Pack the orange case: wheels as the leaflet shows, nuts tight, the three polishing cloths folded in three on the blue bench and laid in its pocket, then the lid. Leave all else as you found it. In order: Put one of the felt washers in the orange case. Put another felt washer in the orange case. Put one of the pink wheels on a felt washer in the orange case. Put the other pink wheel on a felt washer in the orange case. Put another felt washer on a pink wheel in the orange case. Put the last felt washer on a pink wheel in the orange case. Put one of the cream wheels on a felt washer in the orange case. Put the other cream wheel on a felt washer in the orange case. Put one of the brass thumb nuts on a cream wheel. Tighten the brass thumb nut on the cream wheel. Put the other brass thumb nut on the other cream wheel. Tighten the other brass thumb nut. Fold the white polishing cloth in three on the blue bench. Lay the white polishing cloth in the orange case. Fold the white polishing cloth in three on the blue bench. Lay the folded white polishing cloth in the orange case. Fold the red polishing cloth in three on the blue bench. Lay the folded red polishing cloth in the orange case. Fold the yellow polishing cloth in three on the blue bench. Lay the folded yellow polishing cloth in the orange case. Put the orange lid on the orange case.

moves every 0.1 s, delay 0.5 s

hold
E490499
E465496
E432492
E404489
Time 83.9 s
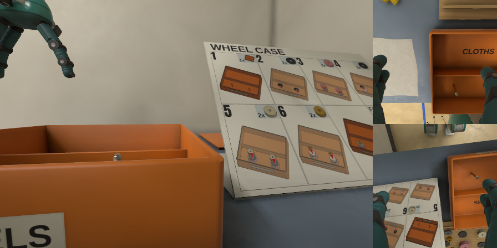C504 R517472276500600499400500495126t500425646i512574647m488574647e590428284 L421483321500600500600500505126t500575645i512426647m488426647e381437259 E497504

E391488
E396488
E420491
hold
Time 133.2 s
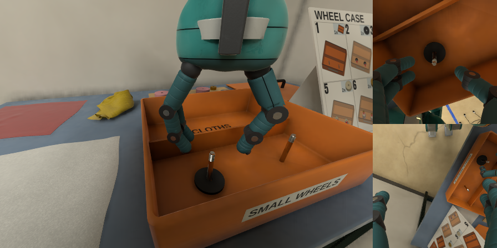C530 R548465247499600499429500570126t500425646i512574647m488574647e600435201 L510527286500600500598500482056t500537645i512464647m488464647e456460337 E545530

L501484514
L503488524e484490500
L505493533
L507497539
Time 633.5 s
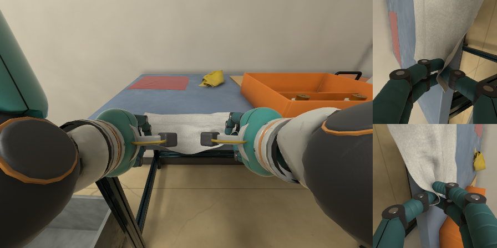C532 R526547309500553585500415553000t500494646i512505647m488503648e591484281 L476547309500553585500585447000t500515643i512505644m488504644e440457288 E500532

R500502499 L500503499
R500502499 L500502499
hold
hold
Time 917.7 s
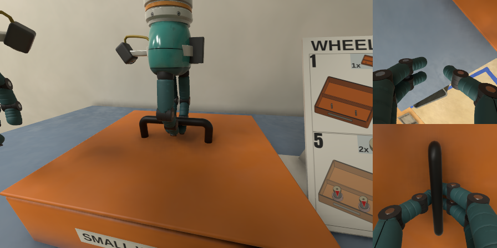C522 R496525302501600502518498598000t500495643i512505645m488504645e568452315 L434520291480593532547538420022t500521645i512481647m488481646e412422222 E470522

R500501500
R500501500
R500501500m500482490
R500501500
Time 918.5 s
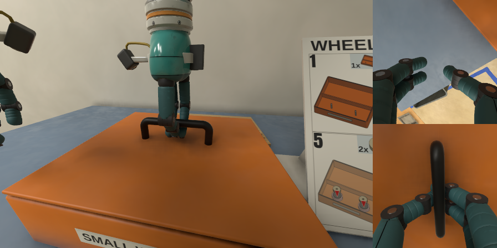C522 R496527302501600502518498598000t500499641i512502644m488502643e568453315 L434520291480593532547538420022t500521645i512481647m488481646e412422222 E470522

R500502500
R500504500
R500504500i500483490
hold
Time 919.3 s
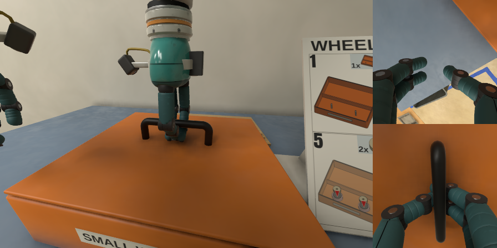C522 R496530302501600502518498598000t500500640i512501643m488501643e567454316 L434520291480593532547538420022t500521645i512481647m488481646e412422222 E470522

R500503500t500511493i500490495m500490495
R500504500t500506497i500495498m500494498
Rt500500499i500499500m500499500
Rt500495502i500505502m500504502
R500503500t500493502i500506503m500506503
Rt500507497i500497499m500496499
R500503501t500518489i500487493m500487493
R500502501t500523484i500483490m500483490
R500502500t500495504i500503503m500503503
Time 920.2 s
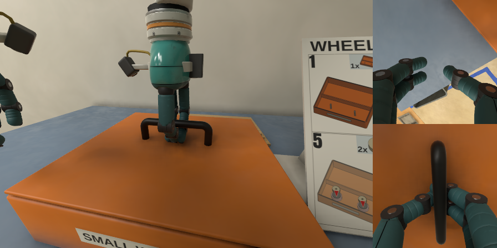C522 R496530302501600502518497598000t500498641i512502643m488502643e567455316 L434520291480593532547538420022t500521645i512481647m488481646e412422223 E470522

R500502499i500504504
hold
R500504499t500501500i500499500m500499500
R500504499t500514492i500489494m500489494
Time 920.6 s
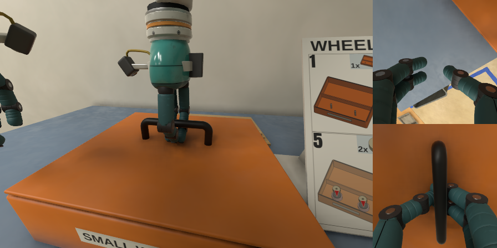C522 R496530302501600502518497598000t500498641i512502643m488502643e567455316 L434520291480593532547538420022t500521645i512481647m488481646e412422223 E470522

Rt500524484i500481489m500481489
R500503498t500524483i500480488m500479488
Rt500522485
R500502498m500482489
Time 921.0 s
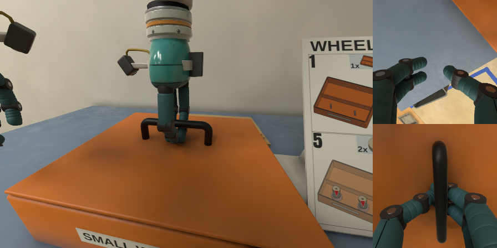C522 R496529302501600503518497598000t500496643i512502645m488502645e567454316 L434520291480593532547538420022t500521645i512481647m488481646e412422223 E470522

hold
R500503498m500482489
hold
Rt500518487i500484491m500484491
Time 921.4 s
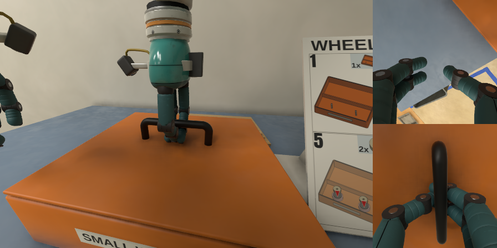C522 R496530301501600502518497598000t500500641i512500644m488500644e567455316 L434520291480593532547538420022t500521645i512481647m488481646e412422222 E470522

Rt500513491i500489494m500489494
R500503499t500507495i500494497m500494497
Rt500501499i500499500m500499500
Rt500496501i500503502m500504502
Rt500494502i500505503m500505503
hold
Rt500496501m500505502
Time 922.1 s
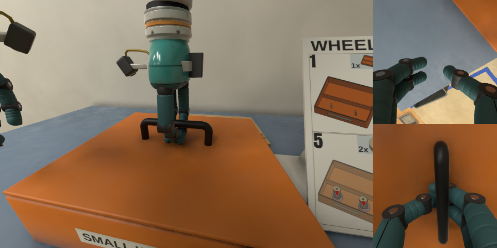C522 R496530301501600502518497598000t500500641i512500644m488500644e567455316 L434520291480593532547538420022t500521645i512481647m488481646e412422222 E470522

Rt500496501i500505502
Rm500506502
R500503500i500506503m500506503
R500502500t500496502i500506503
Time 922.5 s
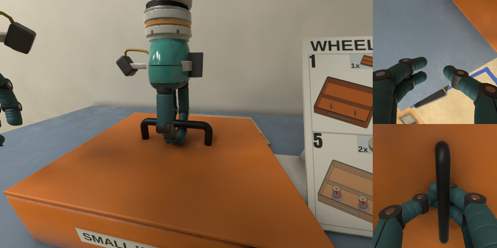C522 R496530301501600502518498598000t500496642i512501644m488501644e567455316 L434520291480593532547538420022t500521645i512481647m488481646e412422222 E470522

R500501500
R500501499
hold
R500501499t500496501
R500502499
R500502499t500506497i500498499m500498499
R500502498t500518490i500488494m500488494
Rt500528482i500480488m500480488
Rt500522486i500482490m500483490
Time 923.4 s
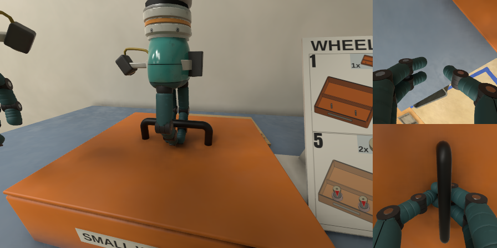C522 R496529300501600502518498598000t500493643i512503645m488503645e567454316 L434520291480593532547538420022t500521645i512481647m488481646e412422222 E470522

Rt500512493i500488494m500488494
Rt500504498i500494498m500494498
Rt500499501i500499500m500499500
Rt500493503i500503502m500503502
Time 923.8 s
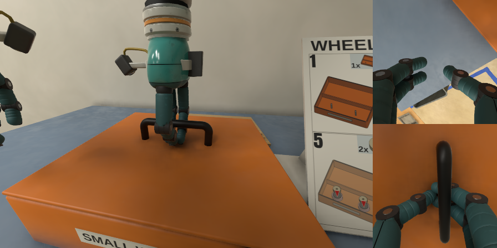C522 R496530300501600502518498598000t500497641i512502644m488502644e566455316 L434520291480593532547538420022t500521645i512481647m488481646e412422222 E470522

Rt500492503i500504502m500505502
Ri500504502
hold
Rt500504498i500496498m500496498
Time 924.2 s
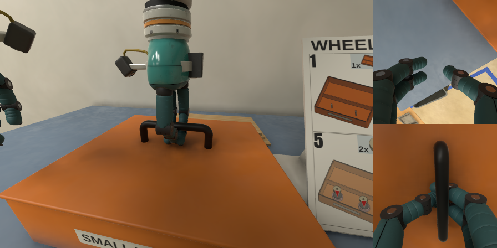C522 R496530300501600502518498598000t500499640i512502645m488502645e566455316 L434520291480593532547538420022t500521645i512481647m488481646e412421222 E470522

R500499501t500516492i500487493m500487493
Rt500522488i500482490m500481490
R501499502t500515492i500487493m500487493
R501499503t500507497i500493497m500493497
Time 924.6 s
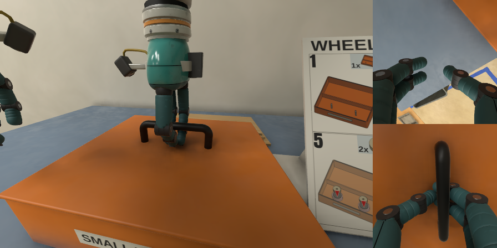C522 R496530300501600502518498598000t500493642i512506646m488506646e566455316 L434520291480593532547538420022t500521645i512481647m488481646e412422222 E470522

R501500503t500499501i500498500m500498500
R501501503t500493503i500503502m500503502
Ri500503501m500503501
Rm500503501
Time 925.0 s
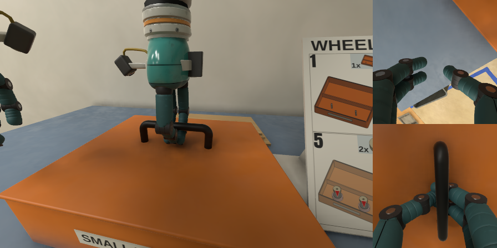C522 R496529300501600502518498598000t500500640i512502644m488502644e566454316 L434520291480593532547538420022t500521645i512481647m488481646e412422222 E470522

hold
Rt500503499i500497499m500497499
R500501500t500512495i500490496m500490496
R500504501t500518491i500485493m500485493
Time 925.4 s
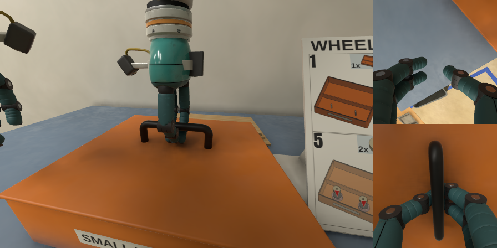C522 R496529301501600502518498598000t500495642i512504646m488504646e567455316 L434520291480593532547538420022t500521645i512481647m488481646e412422222 E470522

R500506501t500513494i500489495m500489495
R499507500t500505498i500496498m500496498
R499509500t500498501i500501501m500501501
R500512500t500496502i500504502m500503502
R500513500
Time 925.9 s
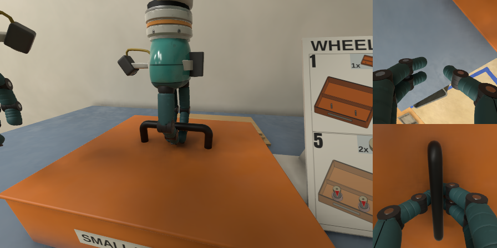C522 R496530301501600502518497598000t500495642i512504646m488504646e567455316 L434520291480593532547538420022t500521645i512481647m488481646e412422222 E470522

Rt500505498i500498499m500497499
R500514500t500512493i500492496m500491496
Rt500515492i500489495m500489495
R499513499
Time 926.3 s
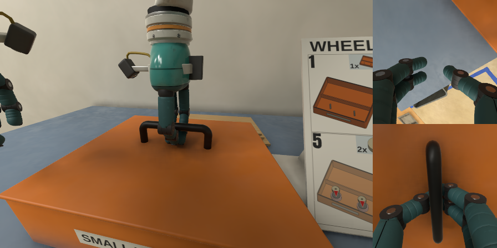C522 R496531302501600503518497598000t500496642i512502644m488502644e567455316 L434520291480593532547538420022t500521645i512481647m488481646e412422223 E470522

hold
Rt500513494
Ri500489496m500489496
Rt500513494
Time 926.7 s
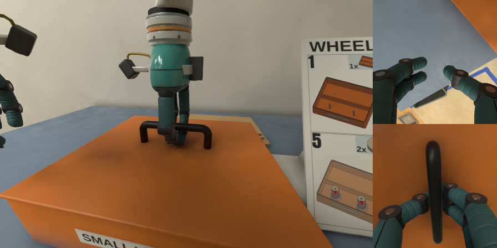C522 R496531302501600503518497598000t500497641i512501643m488501643e567456316 L434521291480593532547538420022t500521645i512481647m488481646e412422223 E470522

hold
hold
R499514499
hold
R499513499
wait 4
R499514499
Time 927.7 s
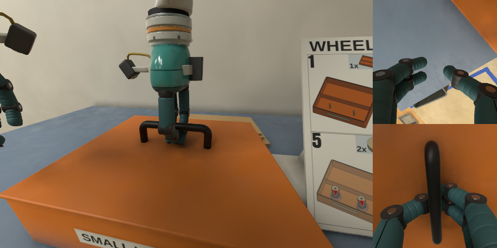C522 R496531302501600503518497598000t500499641i512501643m488501643e567456316 L434520291480593532547538420022t500521645i512481647m488481646e412422223 E470522

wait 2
R499509498498500500500t500512494i500490496m500490496
R499504498t500498500i500504501m500503501
R499500499498500500500t500474504i500526504m500526504
R499497499498500500500t500463504i500533503m500533503
R500495500t500464503i500538502m500539502
R501497500499500501500t500474500i500527499m500527499
R500499500t500488499i500514499m500514499
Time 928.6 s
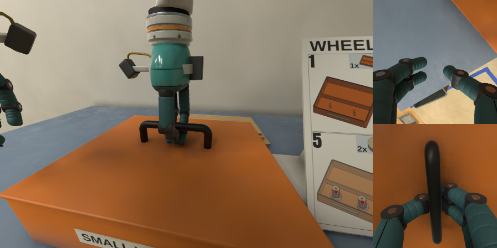C522 R496530302501600502518498598000t500498642i512502644m488502644e567456316 L434520291480593532547538420022t500521645i512481647m488481646e412422223 E470522

Rt500495500i500505500m500505500
hold
R500501500
Rm500499500
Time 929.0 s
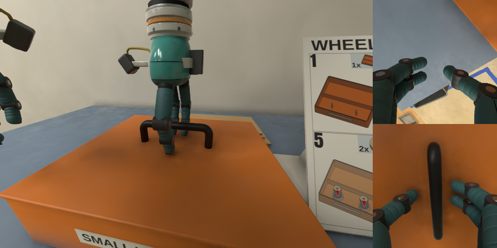C522 R496528302500600500518500598061t500461646i512538647m488539647e568455316 L434520291480593532547538421022t500521645i512481647m488481646e412421222 E470522

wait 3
R500499500
R500497500
R500493500
R500490500
R500487500
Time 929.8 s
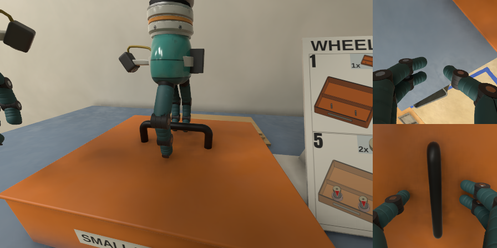C522 R496528301500600499518501598071t500455646i512543647m488543647e568455316 L434520291480593532547538420022t500521645i512481647m488481646e412421222 E470522

R500484499
R500481499
R500478500
R500476499
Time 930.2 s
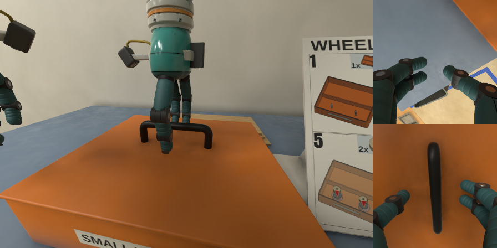C522 R496526302500600499518501598071t500455646i512543647m488543647e569454316 L434520291480593532547538420022t500521645i512481647m488481646e412421222 E470522

R500473497
R499473495
R498475494e498485495
R498479494
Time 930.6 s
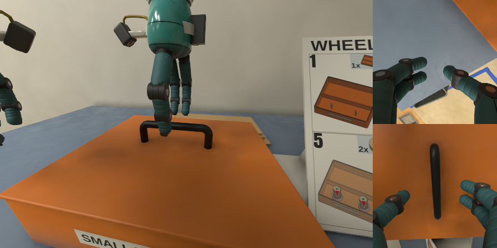C522 R496517301500600500518500598071t500455646i512543647m488543647e570450314 L434520291480593532547538420022t500521645i512481647m488481646e412421222 E470522

R499483495
R499488496
R499492497
R499496498
